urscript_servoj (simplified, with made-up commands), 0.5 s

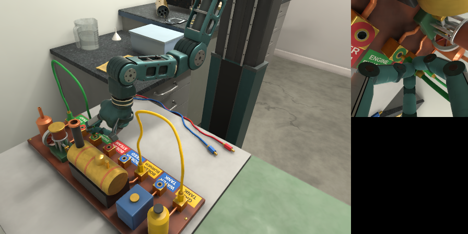R joints 1 19 82 1 -95 64, 555 -93 84, 36 -58 -73, 24 -70 67, 2, tips 0 0 143, 11 7 150, -12 7 150. Torso joints 833. Base. Camera 806 468 581, -59 -53 -61, -69 72 5
servoj([0.0220, 0.3399, 1.4377, 0.0107, -1.6608, 1.1192])
rq_move(251)
set_thumb([0.000, 0.000, 0.143])
set_index([0.011, 0.007, 0.150])
set_middle([-0.012, 0.007, 0.150])
set_torso([0.833])
set_base([0.000, 0.000, 0.0000])

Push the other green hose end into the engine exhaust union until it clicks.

servoj([0.0205, 0.3441, 1.3785, 0.0110, -1.6156, 1.1204])
rq_move(225)
set_thumb([0.000, 0.001, 0.143])
set_index([-0.025, -0.007, 0.120])
set_middle([0.025, -0.009, 0.117])
set_base([0.000, 0.000, 0.0005])
